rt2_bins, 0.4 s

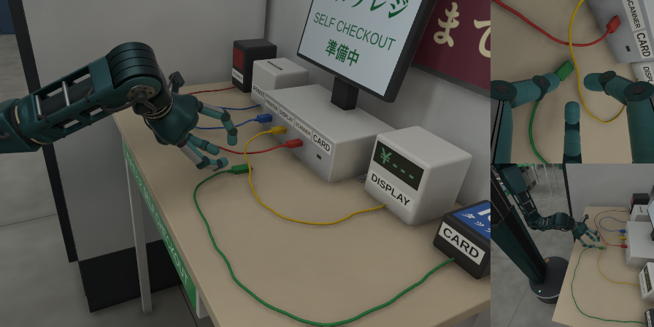R 470 -134 58, 73 -19 -66, 10 -92 38, 32, tips 0 -25 152, 20 12 152, -21 12 152. Base. Camera 97 -677 426, 53 67 -51, 80 -60 5

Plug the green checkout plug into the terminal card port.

0 151 123 109 134 149 127 200 128 128 128 128 128 128 128 128 128 128 128 128
